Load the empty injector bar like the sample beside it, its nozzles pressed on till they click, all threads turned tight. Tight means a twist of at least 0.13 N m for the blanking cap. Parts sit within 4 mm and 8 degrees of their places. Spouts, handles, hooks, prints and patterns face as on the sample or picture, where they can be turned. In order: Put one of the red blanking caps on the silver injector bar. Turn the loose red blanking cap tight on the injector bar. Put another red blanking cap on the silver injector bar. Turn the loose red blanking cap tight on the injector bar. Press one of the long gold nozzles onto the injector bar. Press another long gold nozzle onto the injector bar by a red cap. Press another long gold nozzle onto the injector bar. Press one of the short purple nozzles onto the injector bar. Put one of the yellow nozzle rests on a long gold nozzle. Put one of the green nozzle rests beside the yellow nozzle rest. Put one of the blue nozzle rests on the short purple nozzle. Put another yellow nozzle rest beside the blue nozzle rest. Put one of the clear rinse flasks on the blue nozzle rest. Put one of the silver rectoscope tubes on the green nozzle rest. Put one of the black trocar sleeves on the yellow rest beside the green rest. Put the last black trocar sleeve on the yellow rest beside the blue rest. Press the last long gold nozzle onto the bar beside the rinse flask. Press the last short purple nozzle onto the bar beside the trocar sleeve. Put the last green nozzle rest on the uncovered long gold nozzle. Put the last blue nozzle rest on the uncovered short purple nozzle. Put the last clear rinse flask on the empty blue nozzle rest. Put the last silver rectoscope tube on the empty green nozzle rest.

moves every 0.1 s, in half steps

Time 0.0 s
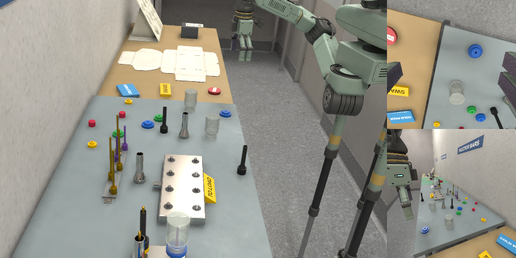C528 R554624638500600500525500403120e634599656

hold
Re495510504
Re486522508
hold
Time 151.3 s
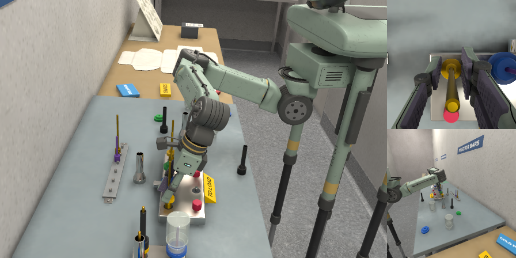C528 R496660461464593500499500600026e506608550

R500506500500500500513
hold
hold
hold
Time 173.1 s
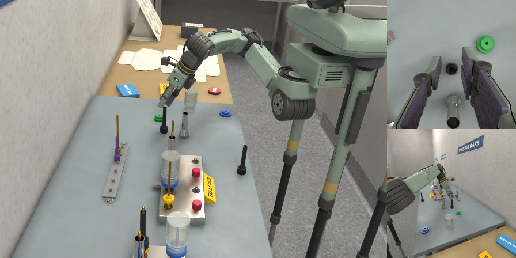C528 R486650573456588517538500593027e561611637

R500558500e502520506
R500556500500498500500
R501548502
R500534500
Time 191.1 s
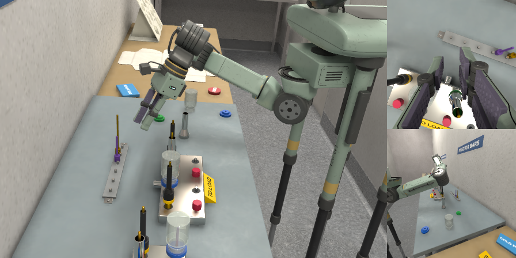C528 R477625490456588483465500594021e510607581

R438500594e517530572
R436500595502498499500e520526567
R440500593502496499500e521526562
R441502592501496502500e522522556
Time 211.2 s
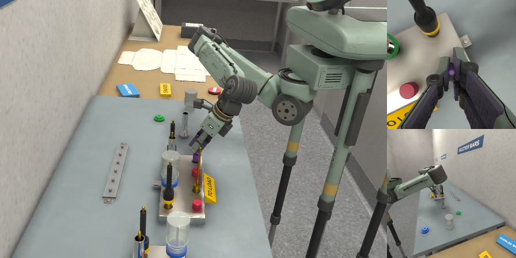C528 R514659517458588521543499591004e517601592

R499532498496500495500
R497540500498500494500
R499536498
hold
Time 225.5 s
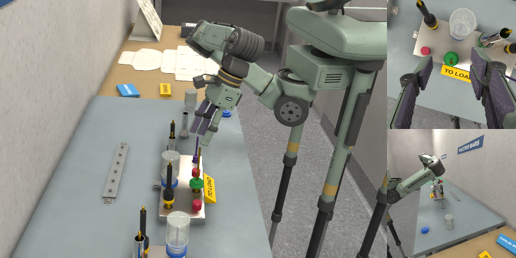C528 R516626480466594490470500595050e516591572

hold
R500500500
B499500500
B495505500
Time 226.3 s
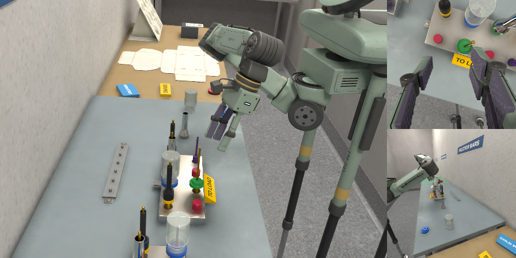C528 R529626473467594489470500595050e526591566

B461536500
R500500500 B461537500
B465533500
B470528500
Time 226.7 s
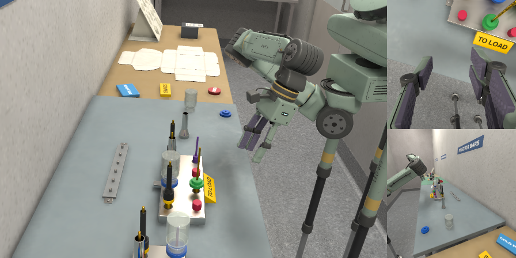C528 R548626462466594490470500595050e546591555

B478521500
B487512500
hold
hold
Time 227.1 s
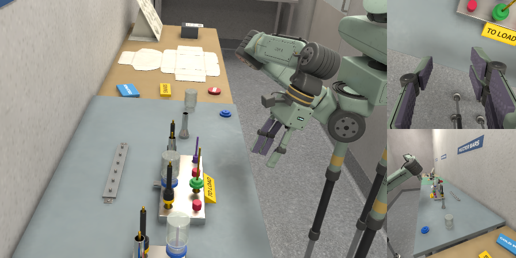C528 R554626459466594490470500595050e554591551

hold
hold
hold
hold
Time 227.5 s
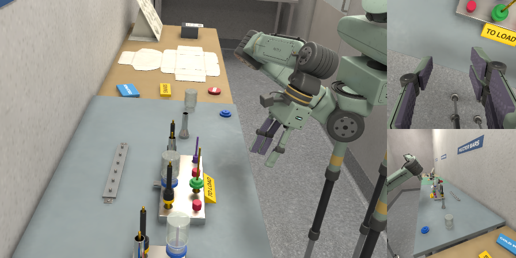C528 R553626459467594489470500595050e553591551

R498500524500502500500
R498500551500506500500
R495500576500510500500e512512569
R495500594500514500500e518516584
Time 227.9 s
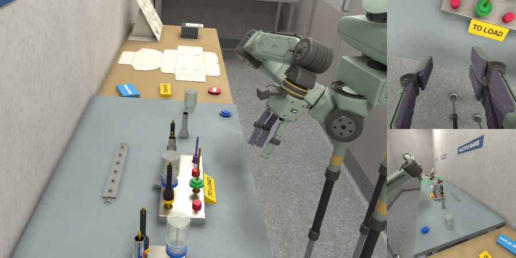C528 R553626469466594491473500596050e554593560

R495500604500516500500e524520589
R494500609502518499500e530526593
R494500609502520499500e536526588
R493500610502522499500e546524591
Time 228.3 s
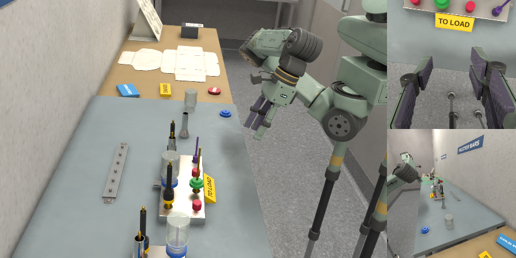C528 R552626494465594495488501599050e561598579

R493500610502524499500e570504597
R494500609502524499508e582500593
R496500611502524499500e596496588
R494500609502526499500e596502578
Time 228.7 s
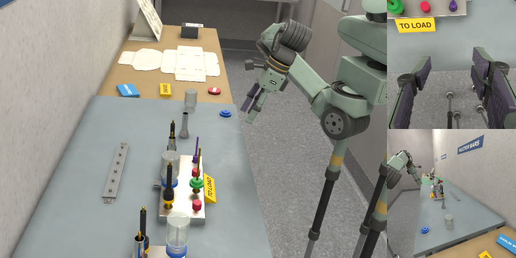C528 R550626518465594501506501600058e578600599

R494500609503526500500e604498569
R494500609500528500500e606504561
R495500606500528500500e609500548
R493500610502528499500e600506540
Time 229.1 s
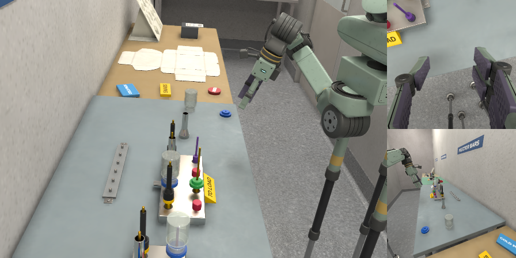C528 R549626541466594508526501597058e600601613

R494500612503528500500e598504531
R495500606501528502500e594502522
R494500609500528500500e583510518
R493500610502528499500e580502510
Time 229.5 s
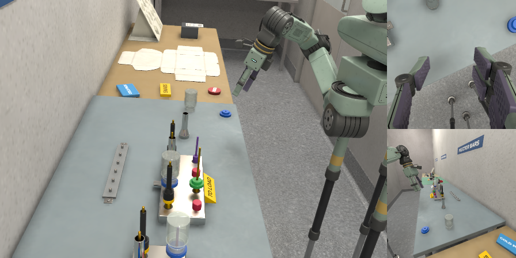C528 R548626565469594515545501590058e620603619

R493500610502528499500e577494502
R494500609503528500500e564500502
R496508608501526502500e548514504
R493518608501524502500e540522507
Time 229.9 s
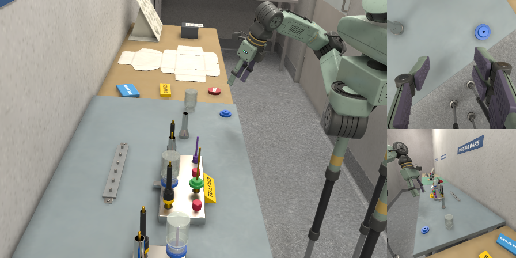C528 R547628588472594521561500579058e634604619

R494532602501524502500e530528507
R495546594502524499500e524532509
R495564584502522499500e522536509
R494578569501520502500e520542510
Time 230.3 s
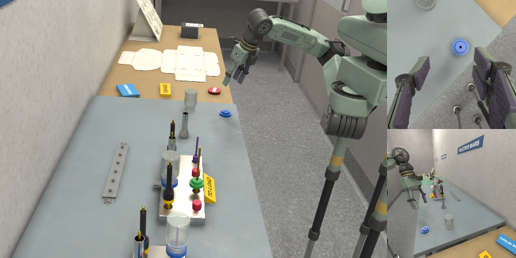C528 R547639608477594525574500568058e640611621

R496590551501518502500e516546511
R496594535501516502500e512544509
R497590520501514502500e508540507
R497578510500510500500e502534506
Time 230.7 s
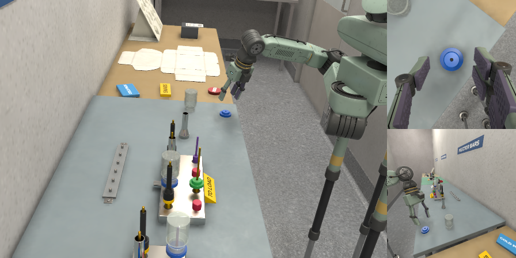C528 R546658615479594528581500559058e643620623

R500556503502506499500e501524504
R500542500e500518503
R500522500500502500500e501510502
R499508498
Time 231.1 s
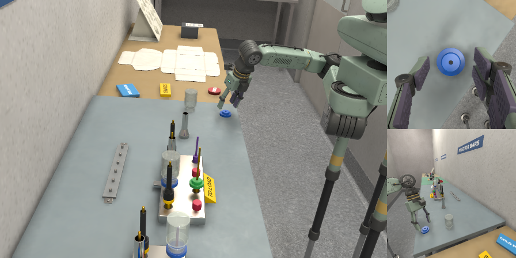C528 R546665615480594529582500557058e643624624

hold
hold
R496516505
R493532508
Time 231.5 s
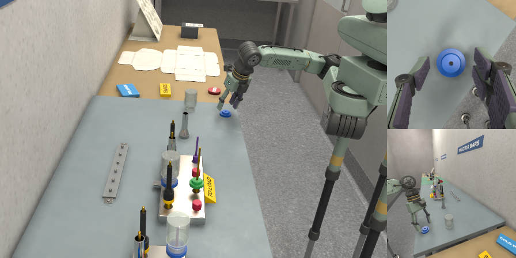C528 R546668616480594529582500557058e643625624

R495536506
R498528501
R500516500
hold
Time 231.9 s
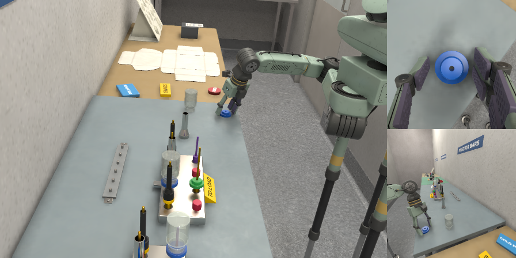C528 R545673616480594529582500557058e643628624

hold
hold
R500500500501500502460
R500500500501500502460
R500500500500500500460
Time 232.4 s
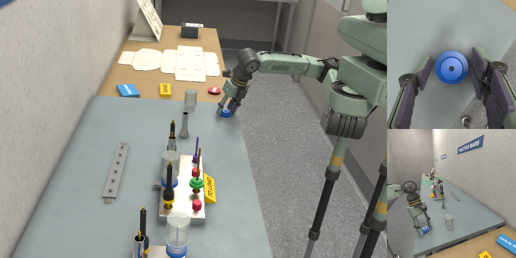C528 R545673616480593529582500557049e643629624

R500500500500500500460
R500502500500500500460
R500502500500500500490
R500502500500500500490
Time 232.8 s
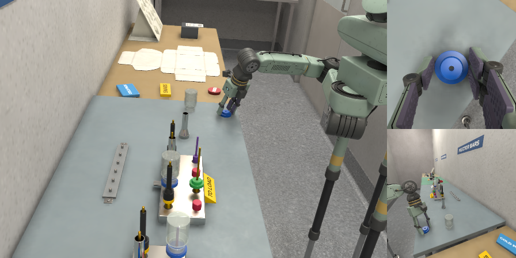C528 R545673616480593529582500557045e643629624

R500502500500500500490
hold
hold
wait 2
R499476498500498500500
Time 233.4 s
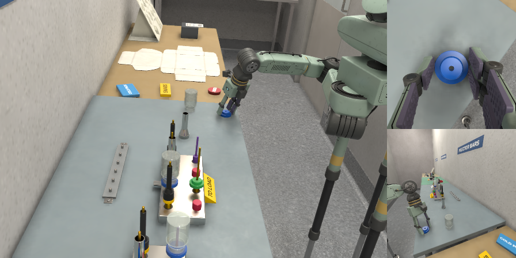C528 R545673616480593529582500557045e643629624

R499448496500494500500e498472497
R498422487500488500500e494458495
R492408473500484500500e488452494
R487408452500478500500e475454494
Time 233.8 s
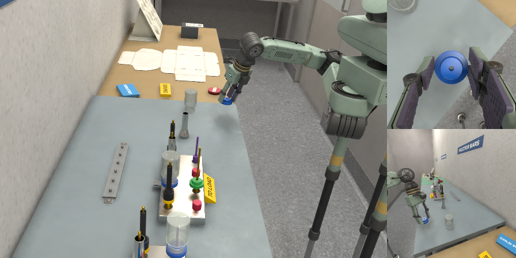C528 R544655612477593527576500564045e642621623

R482418433499474498500e466458495
R476436415499470498500e455466496
R474454405500468500500e448474497
R472472396500466500500e444476495
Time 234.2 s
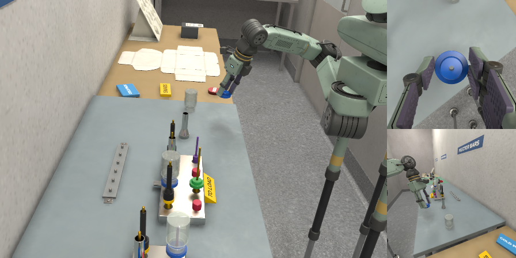C528 R539642593472593522560500580045e633613622

R471484392498466501500e438482494
R472494389498466501500e432490493
R470498387498464501500e427490490
R470500390500464500500e424488485
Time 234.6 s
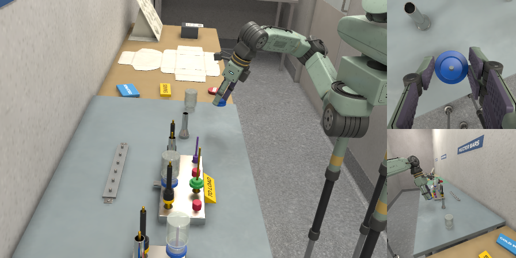C528 R533641570467593514538500593045e619609621

R471500392500466500500e423486480
R473500390497466500500e421486474
R473500390497468500500e420486470
R472500393498472501500e418486464
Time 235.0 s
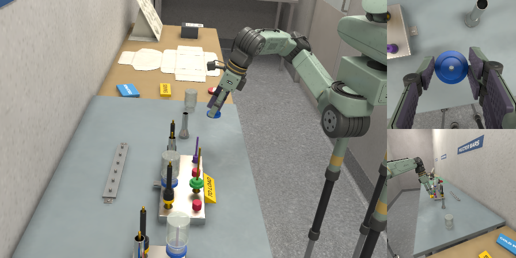C528 R527641546465594505515500599045e601606615

R472500393500474500500e419482458
R475500406500480500500e428484457
R480500423498486501500e444488462
R485502444498490501500e460494473
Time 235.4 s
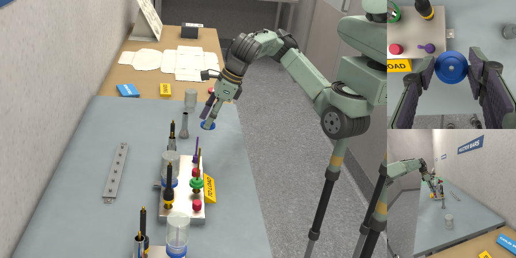C528 R522641527465594501501500600045e586602606

R490502460498492501500e472494479
R494502479
hold
hold
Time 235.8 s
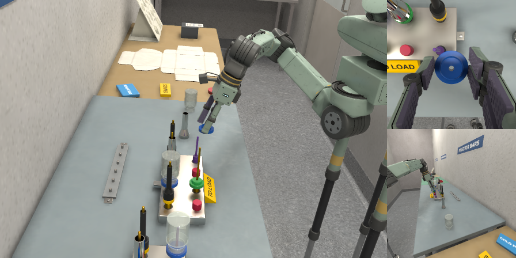C528 R521642523465594499499500600045e582601603

hold
hold
R490502490e478516491
R481502482e460528483
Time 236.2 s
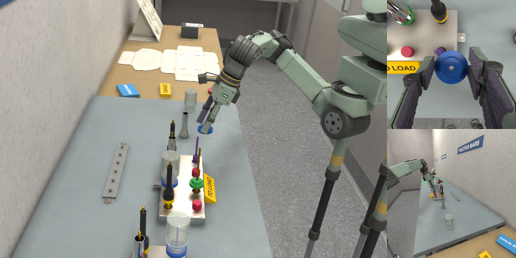C528 R519642522465594499499500600045e580603603

R476504475e459518476
R478504474
R482504479
R486502485
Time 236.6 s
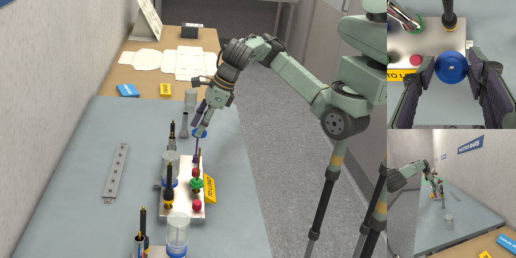C528 R515643517465594499499500600045e573605599

R492504493500502500500
R499506498
R502508499
R500510500
